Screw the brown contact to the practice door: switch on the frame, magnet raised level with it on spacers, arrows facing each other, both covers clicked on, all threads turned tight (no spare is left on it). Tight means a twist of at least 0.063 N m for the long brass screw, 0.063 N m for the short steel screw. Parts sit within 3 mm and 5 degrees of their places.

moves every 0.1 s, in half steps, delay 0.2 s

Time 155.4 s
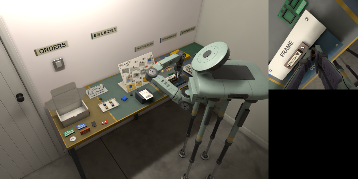C541 R602790631500600499594500467008e533740575

R503502499501530498500
R501500498501524498500
R500500500500518500500
hold
R500500500
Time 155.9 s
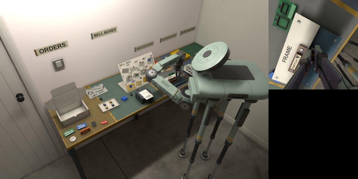C541 R603790631500600499585500448007e533742576

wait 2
R500500500500502500510
R500500500500502500507
R500498500
R500496500500500500500
R499490502500498500500
R495482506500494500500
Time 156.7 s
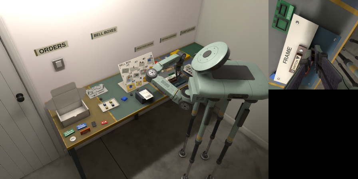C541 R603790631500600499585500447007e533742576

R486482520500478500500
R477490533500466500500
R478506531500468500500
R484518523500476500500
R492518512500486500500
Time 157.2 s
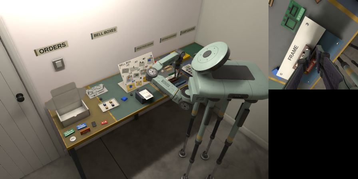C541 R599787636500600499594500466014e533740575

R496518504500496500486
hold
R500504500502504501500
R500502500500510500500
R500502500500518500500
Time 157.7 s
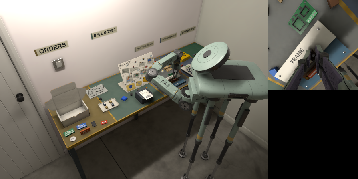C541 R597790638500600499596500471008e533741576

R503502499500528500500
R503502499500532500500
R501502498500526500500
R501502498500516500500
R500502500500508500500
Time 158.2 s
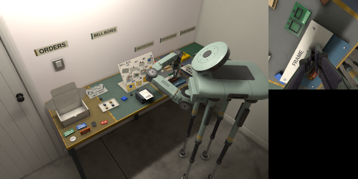C541 R598790638500600500588500452007e533742576

hold
hold
R500502500500508500500
R500502500500512500500
hold
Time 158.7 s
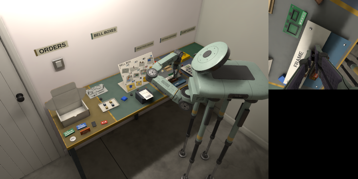C541 R598790638500600500585500447007e533743577

R500502500500504500500
hold
hold
R500500500500502500510
R500500500500502500507
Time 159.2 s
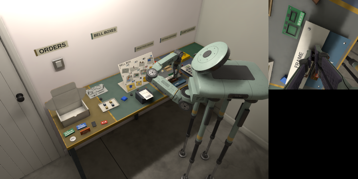C541 R598790638500600499582500443007e533743577

hold
R500498500
hold
hold
hold
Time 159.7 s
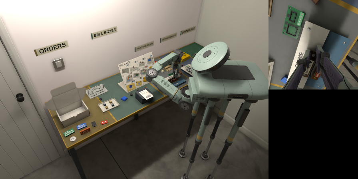C541 R598790638500600499582500443014e533743577

R500482500e500500500
R498466499501498498503
R490464497504494500500
R478462496511488501511
R455452491520476501500
R434440485530464502514
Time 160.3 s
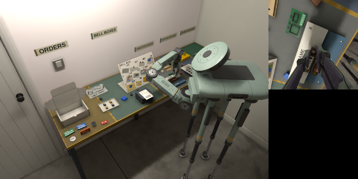C541 R596782637500600504585502447020e532740574

R418438482535458502500
R411442481538458501512
R409448482537458502500e464496397
R407450481537458502505e471502401
R403452479536458504500e477502402
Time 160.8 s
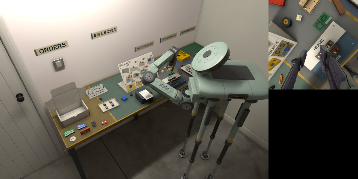C541 R576767633493595531597514480040e521735547

R403452479534458503500e484502410
R403452479527458500500e491502424
R401452478519458498500e498498437
R404454477512460495500
R407454476508460493500
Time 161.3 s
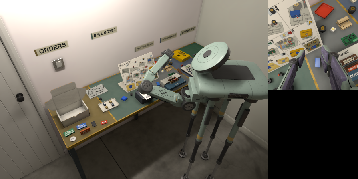C541 R550754627475582552596514524043e518735524

R405452476509460491500
R406452478509462491500
R402452476509460491500e506488478
R405454476509460491500e507488486
R404452477511460492500e509486487
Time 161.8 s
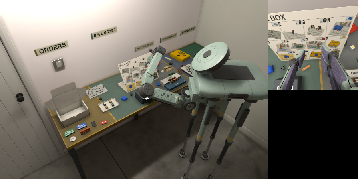C541 R524741621463580547581503558043e519732515

R404452477512462493500e509484491
R404452477514462494500e509482495
R407454476514462494500e509482500
R407454476515462492500
R412456479514464494500
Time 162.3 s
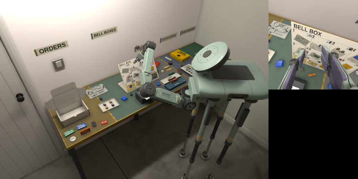C541 R498728614454579541555489583043e522728514

R432466484511472496500
R458478490507482499500
R479488497504492500500
R494496499
hold
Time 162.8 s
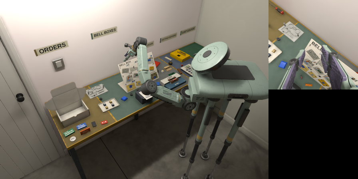C541 R479719609449578536531478592043e524725516

hold
B501501500
B505504501
B512509502
B518515502
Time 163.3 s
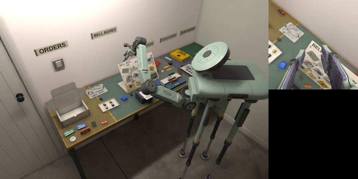C541 R479719609448577536531478592043e523725515

B524520503
B529523504
B534527504
B538531505
B542535506
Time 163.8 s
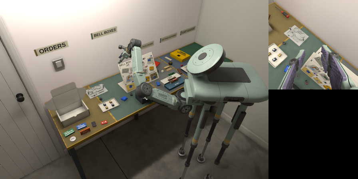C541 R465718598448577536530478593043e508725503

B546537506
B549539506
B552542507
B553543507
B554544507
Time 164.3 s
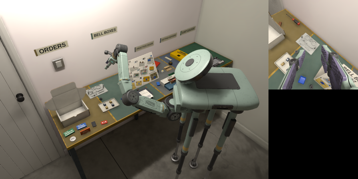C541 R437719577447578534528478593043e482725481

B554544507
B553543507
B552542507
B551541507
B546538506
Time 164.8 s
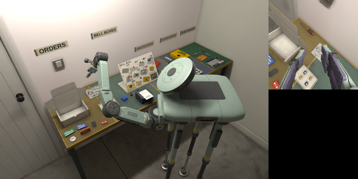C541 R405719549446577533526478594043e452725455

B543535506
B540532505
B536529505
B530524504
B525520503
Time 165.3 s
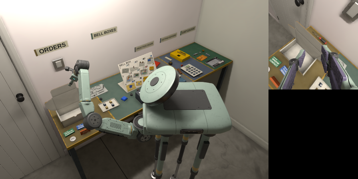C541 R378719526446578532524477595043e428725434

B520516503
B514511502
B508506501
B503503500
B505504501
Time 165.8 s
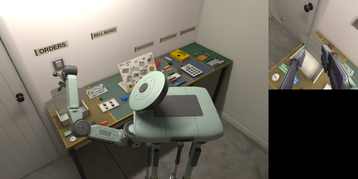C541 R365719515445578531523477595043e419725425

R500500500 B511507502
B519512502
B525517503
B532522504
B537525505
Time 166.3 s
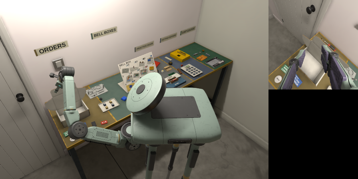C541 R360719510445577531522478595043e412725420

B542528505
B547532505
B550534506
B553537507
B555538507
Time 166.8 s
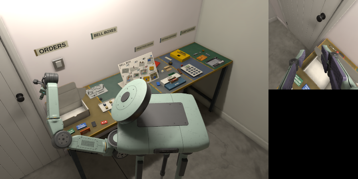C541 R336719491444577530520478595043e389725400

B557538507
B558539507
B559540507
B557539507
B555537507
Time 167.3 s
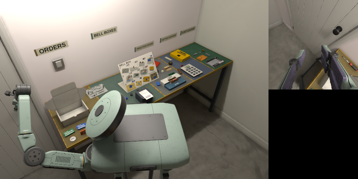C541 R304719464444578528518478596043e359725374

B554536507
B552535507
B547533506
B543530505
B539526504
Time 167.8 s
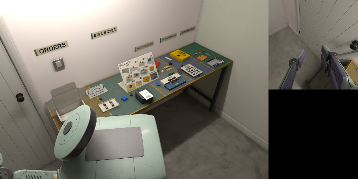C541 R274719437443578527515477596043e332725350

B533522504
B528519504
B521514503
B514509502
B507505501
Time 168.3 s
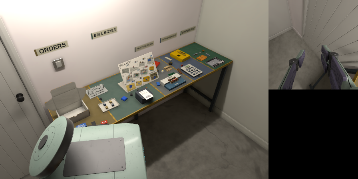C541 R256719420443578526514477596043e316725335

B504502497
B507502487
B515504474
B524506460
B532508448
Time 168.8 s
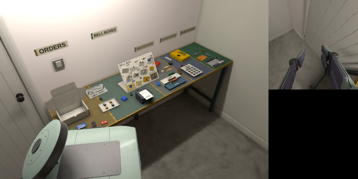C541 R253718423443577528517478596043e311725337

B536509441
B540509435
B543509429
B543509428
B542509430
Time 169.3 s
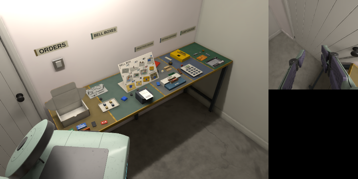C541 R252718456450577539536478591043e289725363

B539509435
B534508442
B527506453
B521505465
B512503480
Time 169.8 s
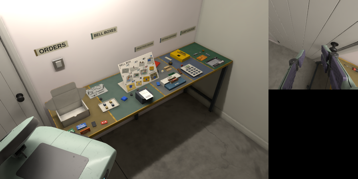C541 R259719494461578550557478579043e274725394

B505502491
B504504491
B508509480
B515515466
B522521453
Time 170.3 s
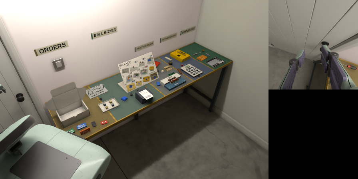C541 R264718504464577552562478575043e271725401

B526525443
B530528435
B532530431
B533531428
B532530429
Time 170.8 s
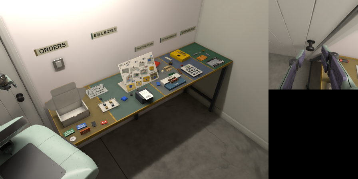C541 R279719523476577558576478561043e265725423

B530528434
B526525442
B522521451
B517516463
B511510476
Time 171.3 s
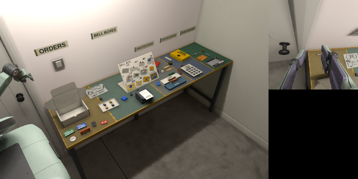C541 R302719542491578562589478541043e264725447

B504504489
hold
hold
hold
hold
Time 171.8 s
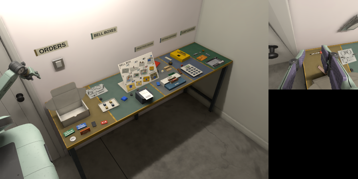C541 R309719546495577563591478535043e265725452

hold
hold
R506512501497498496500
R513526502492494494500
R523548503486490488500
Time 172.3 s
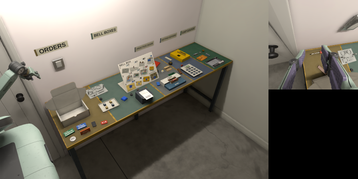C541 R309719546495578562590477536043e265725452

R533564505481486484500
R538572505479484483500
R538574505478482482500
R538574505477482484500
R538574505477482484500
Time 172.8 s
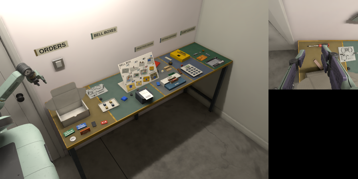C541 R318738547500589546580472554043e268730459

R538572503477482484500
R538574503476482486500e524538537
R540576504476482486500
R538574505477480489500
R538572505477480489500
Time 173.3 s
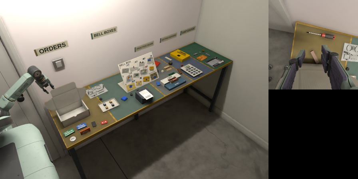C541 R328757548506596527567476571043e274739468

R538572505477480489500
R538572505476480490500
R538576503473480491500
R538572503475482492500e535522524
R536568504477482493500e534520521
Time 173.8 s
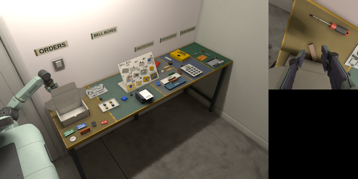C541 R338777550512599506550489586043e283748476

R527550504482486496500e527516513
R517532502490490497500e517514511
R508514502
hold
R500498500500500500500
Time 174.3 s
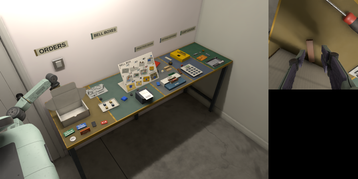C541 R345789551516599494539500592043e289752480

hold
R501502498
R504506493500496500500
R507510486500492500500
R509522482500490500500
R508536484498490499500
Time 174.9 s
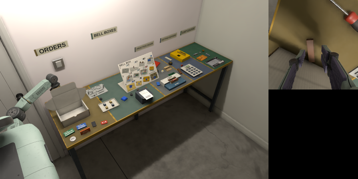C541 R346790549516599494536500593043e288753480

R505540489
R502534496500498500500
R498524499
R500512500
R500504500
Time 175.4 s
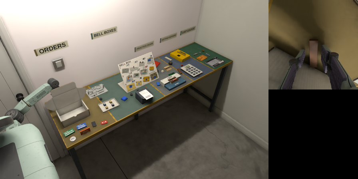C541 R347799547516599494532500595043e284757479

hold
R500500500500500500473
hold
hold
hold
hold
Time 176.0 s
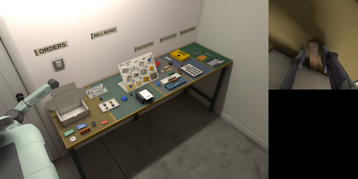C541 R347799547516598494532500595032e284757479

hold
hold
hold
R500500500500500500493
R500500500500500500504
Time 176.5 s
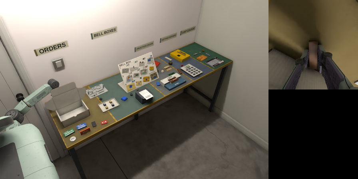C541 R347799547516598494532500595022e284757479

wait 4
R498494504
R494486508
R488472514
R484458519502502501500
R479442516508510502500
R475428510516520503500
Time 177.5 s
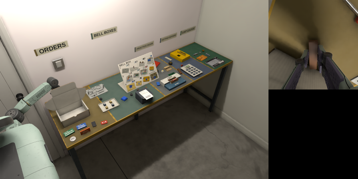C541 R344792550516599495533499594022e286754479

R469414500524528505500
R466406492528532507500
R466404488527534509500
R468404489528536511500
R467402490527538513500
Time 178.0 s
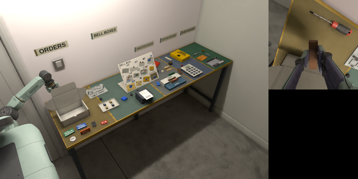C541 R335768549511598514559482579022e280742473

R465402489526536515500e478460467
R466406488525534517500e482464469
R467404490527534518500
R468404489526534520500
R466402488527534522500
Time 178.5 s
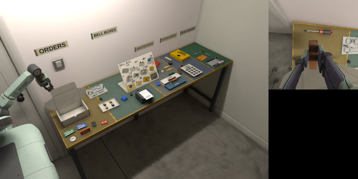C541 R326741546505593537584476548022e274730463

R465402489526534524500
R467404490523532525500e494468471
R468402489523530525500e496482485
R470408489523528525500e497486487
R474432494516520521500
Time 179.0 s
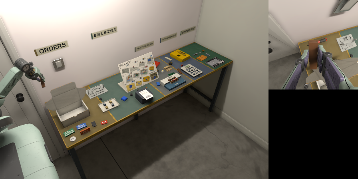C541 R318717543500584555598488519022e272721455

R484456497511514514500
R494480499507506508500
R498494499
R500500500500500500500
hold
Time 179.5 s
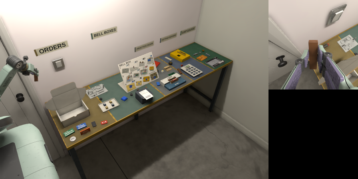C541 R314706542497578563600499507022e272718452

hold
B499496496
B498490488
B497483479
B496476471
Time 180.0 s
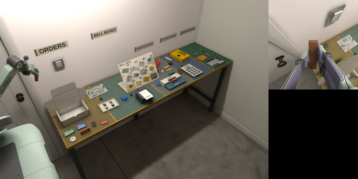C541 R321706544499578563600498504022e275718454

B494470464
B493466459
B492463455
B492461452
B492461451
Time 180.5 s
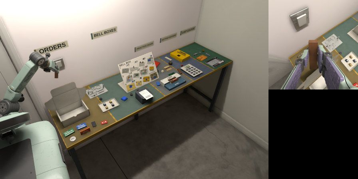C541 R361706552507578562600498491022e305718470

B492461452
B492463455
B493466458
B494471464
B495476470
